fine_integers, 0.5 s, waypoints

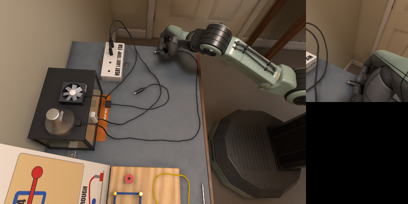R 721 -228 828, 42 4 -91, 10 -99 0, 0, tips 23 42 128, 25 68 131, 8 52 82, -14 49 73. Camera 795 263 1423, -7 -42 -90, -100 -1 8
72133,-22844,82793,-30412,-1548,-6731,0,2257,4160,12781,2474,6809,13053,823,5209,8191,-1359,4855,7292

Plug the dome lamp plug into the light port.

72233,-22853,83872,-30612,-1982,-6605,0,2247,4411,12762,2553,6566,12914,824,5327,8197,-1360,4958,7181
